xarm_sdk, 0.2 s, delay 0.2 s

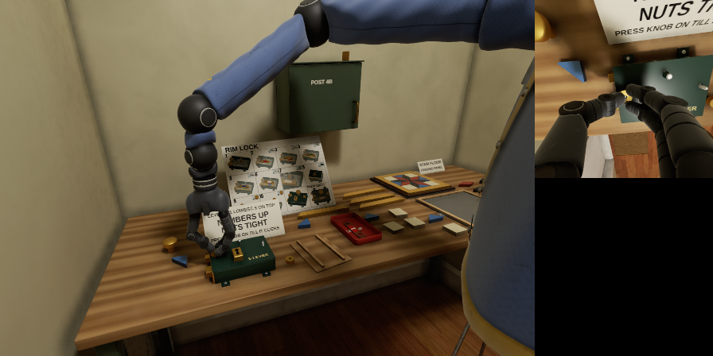R 709 88 68, 1 0 -100, -65 -76 0, 0, tips 0 -9 172, 15 12 176, -15 14 176. Base. Camera 160 427 484, 66 -68 -34, -73 -68 -5
arm.set_servo_cartesian([709.4, 87.5, 67.6, -179.7, -0.3, -40.4])
arm.set_gripper_position(0)
arm.move_thumb(0.0, -9.2, 171.8)
arm.move_index(15.2, 12.3, 176.2)
arm.move_middle(-15.2, 13.7, 176.3)
base.move(0.0, 0.0, 0.0)

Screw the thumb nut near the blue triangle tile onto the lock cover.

arm.set_servo_cartesian([709.2, 85.9, 63.4, -179.6, -0.1, -85.8])
arm.move_thumb(0.0, 18.5, 154.9)
arm.move_index(15.2, -13.7, 162.5)
arm.move_middle(-15.2, -13.1, 162.3)
